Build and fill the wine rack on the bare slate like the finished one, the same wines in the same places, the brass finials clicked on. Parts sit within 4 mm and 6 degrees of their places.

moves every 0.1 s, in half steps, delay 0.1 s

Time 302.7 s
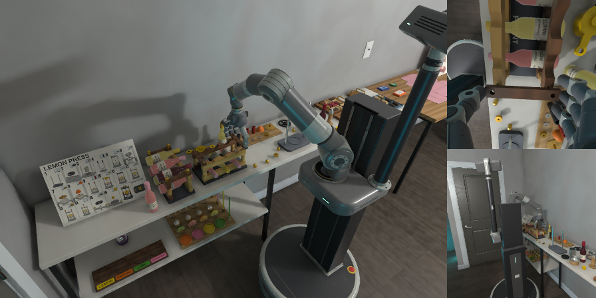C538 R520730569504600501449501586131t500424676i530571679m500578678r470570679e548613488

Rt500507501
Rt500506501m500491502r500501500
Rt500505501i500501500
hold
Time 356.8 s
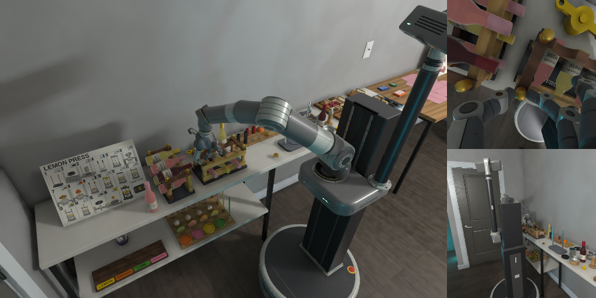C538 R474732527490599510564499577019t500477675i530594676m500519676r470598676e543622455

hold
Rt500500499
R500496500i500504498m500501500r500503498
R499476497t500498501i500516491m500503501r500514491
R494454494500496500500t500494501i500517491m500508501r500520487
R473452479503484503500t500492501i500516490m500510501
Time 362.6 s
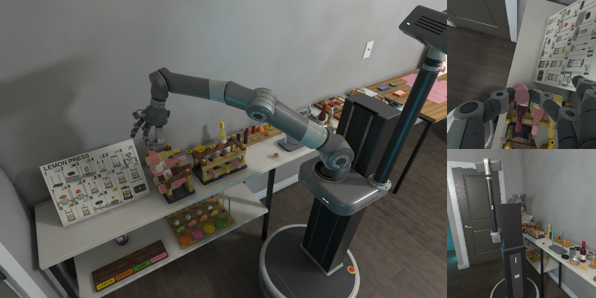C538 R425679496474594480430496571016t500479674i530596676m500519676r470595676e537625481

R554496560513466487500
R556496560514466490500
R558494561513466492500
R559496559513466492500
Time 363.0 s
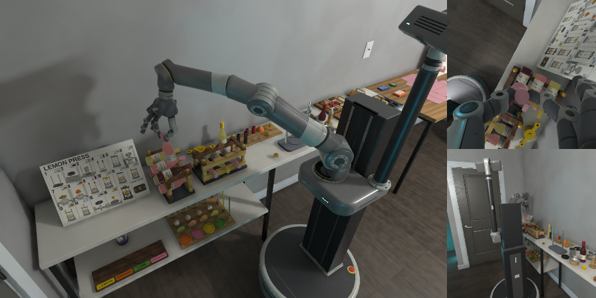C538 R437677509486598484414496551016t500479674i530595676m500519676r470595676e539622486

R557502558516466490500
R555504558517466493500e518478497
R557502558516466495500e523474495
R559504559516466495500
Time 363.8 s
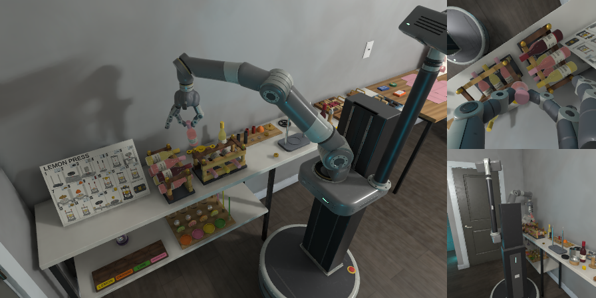C538 R462680536496600503400496500016t500479674i530595676m500519676r470595676e553609486

R557512558516466501500
R557514558516466501500
R559512557518468504500
R557512557517468506500
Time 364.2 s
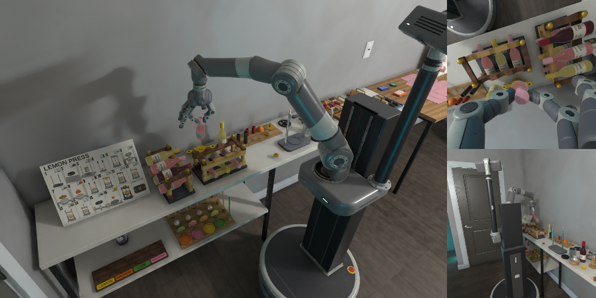C538 R474684547494599511403497477016t500479674i530595676m500519676r470595676e560603486

R555514556515468505500
R550522552515472505500
R541528543513478506500
R524530523507488504500
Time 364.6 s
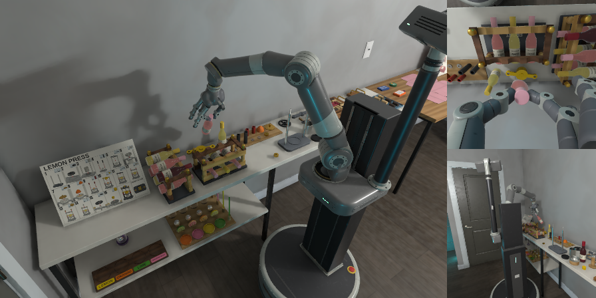C538 R485688560486597520411497454016t500479674i530595676m500519676r470595676e571596488

R508528507504496501500
R500516500
hold
hold
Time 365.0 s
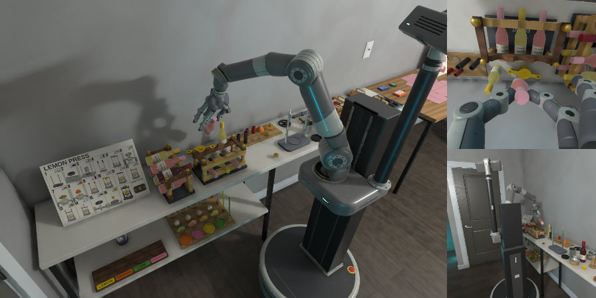C538 R488694563483596522414497449016t500479674i530595676m500519676r470595676e573596489

hold
hold
R502516492
R506532483
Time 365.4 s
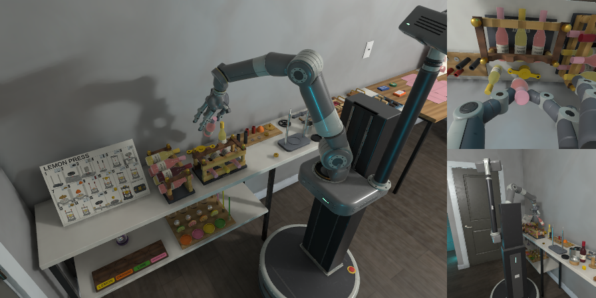C538 R488694563483596522414497449016t500479674i530595676m500519676r470595676e573596489

R507540479502498501500
R507540477
R514536469501500503500
R521530461501502503500
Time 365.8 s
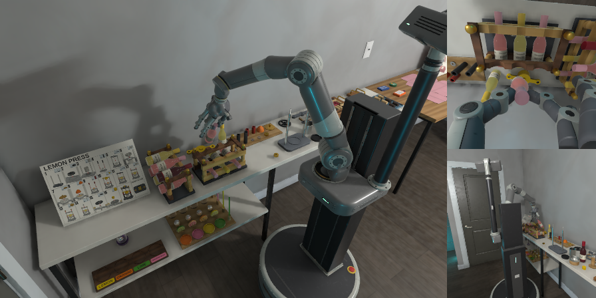C538 R490702559483596522415497448016t500479674i530595676m500519676r470595676e572596488

R529530455498506506500
R534536452494510511500
R536542455493512516500
R534552454490510518500
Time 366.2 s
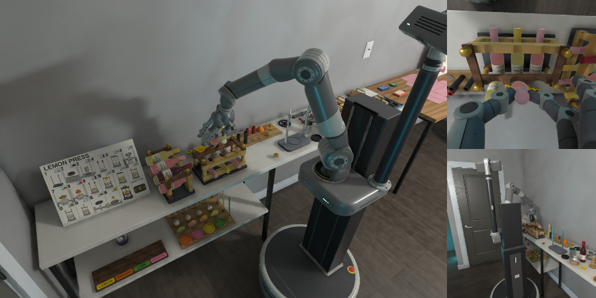C538 R495710550480596521413492452016t500479674i530595676m500519676r470595676e578593485

R531562457488504517500
R526564464488498517500
R521562473492494512500
R517558480496490507500
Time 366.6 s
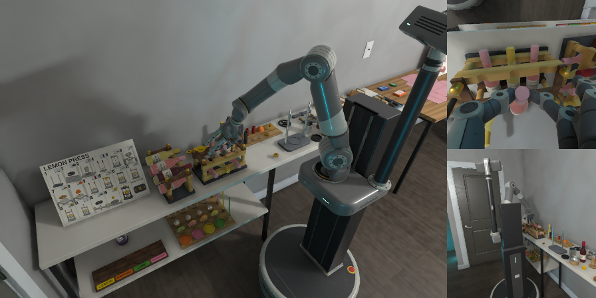C538 R502723540467593516413477457016t500479674i530595676m500519676r470595676e583591487

R509548484497490503500
R508536490497492501500
R504526493498494499500
R504522493498496499500
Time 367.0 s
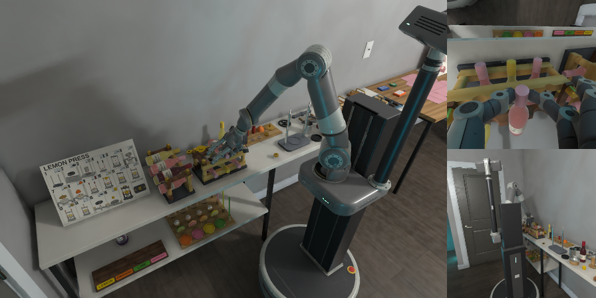C538 R504734537463592512417473451016t500479674i530595676m500519676r470595676e581593495

R501512496
hold
hold
hold
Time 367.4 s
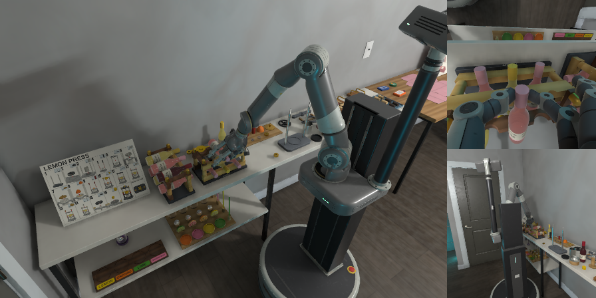C538 R504737536462592512418473450016t500479674i530595676m500519676r470595676e580594496

R499502502
R499506504498498499500t500523490i500499500m500466483
Rt500508498i500499500m500487496
Rt500499500i500501500m500501500
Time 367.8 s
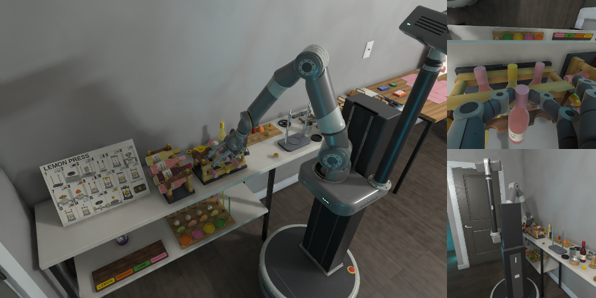C538 R504737536462592511418473450016t500479674i530595676m500519676r470595676e580594497

R498500499t500498500i500501500m500502500
Rt500497500m500502500
Rm500502500
hold
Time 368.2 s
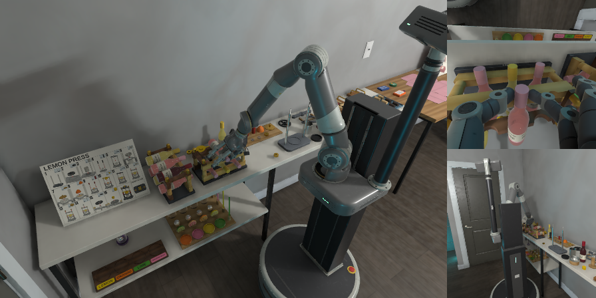C538 R504737537463592511418473450023t500476675i530596676m500522677r470595676e580594498

Rt500499499
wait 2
R500496500t500499501i500512493m500502500r500512494
R501474503t500498502i500520488m500503501r500519490
R498450512501502498500t500494502i500520487m500507501r500518489
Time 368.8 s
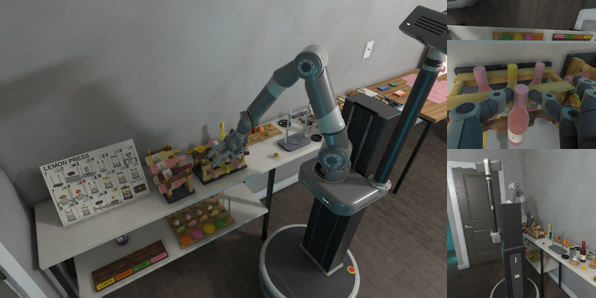C538 R504737537463592511418473450026t500474674i530598675m500523677r470598675e580594497

R495442542500504494500t500494501i500516489r500512491
R492448577499506491500i500510492r500507495
R489456599499508489500i500506495e473510506
R489462604500508487500i500504497
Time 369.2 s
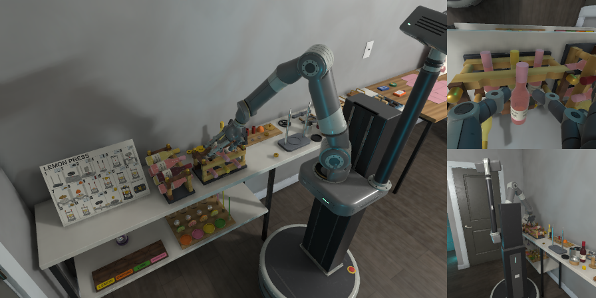C538 R503726546466593511416475452037t500469676i530621660m500530678r470613667e582593493

R488466601500506487500r500505496
R489472606500508487500r500505496
R490476608500508487500r500505496
R489480606500508487500i500502498r500505495
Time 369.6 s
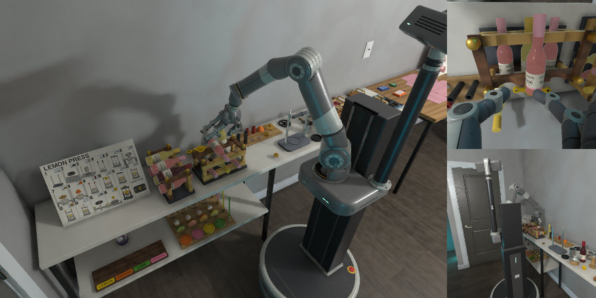C538 R501718569476596512411483457039t500468676i530623658m500530678r470619662e573598499

R488486608500508487500
R488490608500506487500r500504496
R489496599499506489500
R490500583499506491500
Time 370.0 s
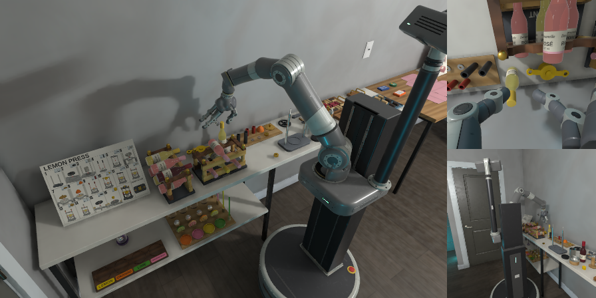C538 R499715593487598512408493462039t500468676i530623659m500530678r470620661e561608510

R494512551
R497524522503502499500
R500516506
hold
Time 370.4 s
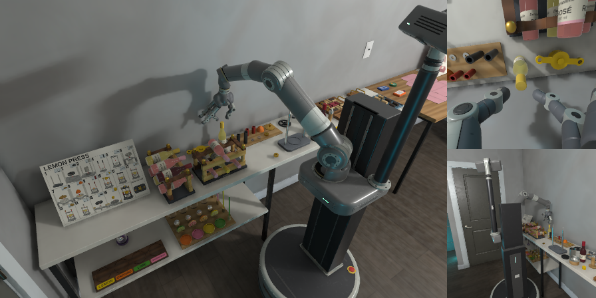C538 R498718605492599512406497465039t500468676i530623659m500530678r470621660e555618519

hold
R500500500r500505496
R498502499
R499514497500498500500r500503497
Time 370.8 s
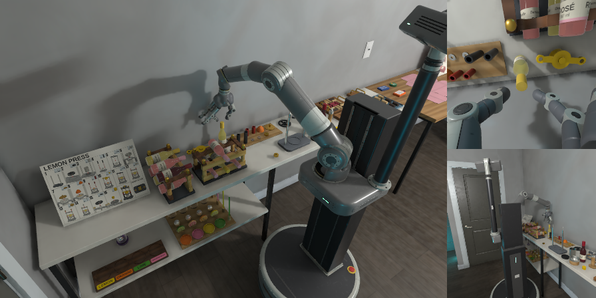C538 R498718605492599512406497465039t500468676i530623659m500530678r470623659e555618519

R497528497
R498536499
R498538499
R500530500
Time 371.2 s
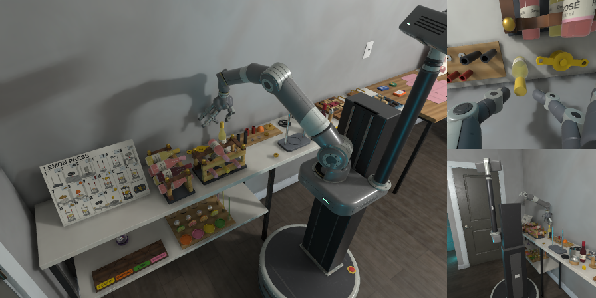C538 R497723605492599512407497465039t500468676i530623659m500530678r470625657e554620520

R501520498
hold
R500502500
R500500500
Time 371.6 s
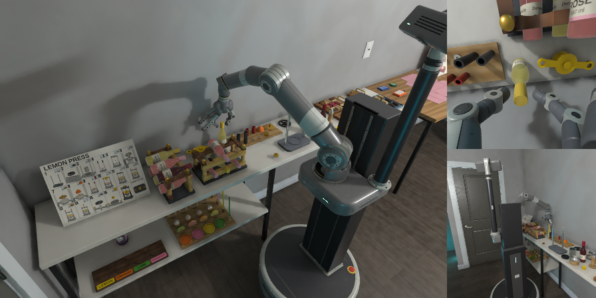C538 R497728605492599512407497465039t500468676i530623659m500530678r470625657e553621521

Rt500509500i500502498m500492500
Rt500512500m500488500
Rt500508500m500493500
Rt500509497i500501499m500488496r500497502
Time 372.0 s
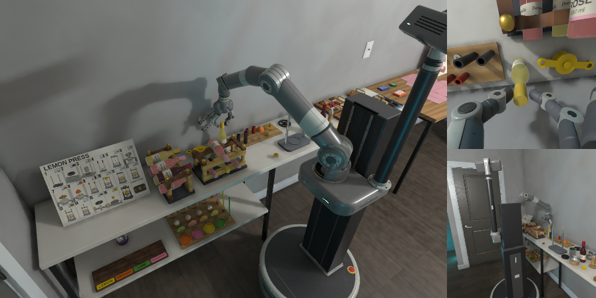C538 R497728605492599512407497465022t500476676i530622659m500521678r470625657e553621521

Rt500517492i500498502m500474488r500493506
Rt500525488i500494505m500463480r500492506
R501484498500502500500t500525488i500492506m500463480r500492506
R501458496500504500500t500526488i500492506m500461479r500492506
